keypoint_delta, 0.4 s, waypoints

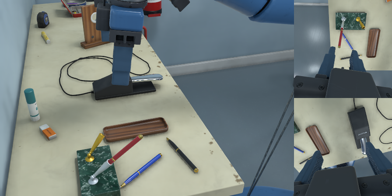R -111 302 831, 0 100 0, -11 0 99, 94. L -52 265 512, -14 99 -1, -8 0 100, 34. Camera 542, -1 53 85, 100 2 0

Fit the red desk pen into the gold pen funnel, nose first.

R500525500 L499525500
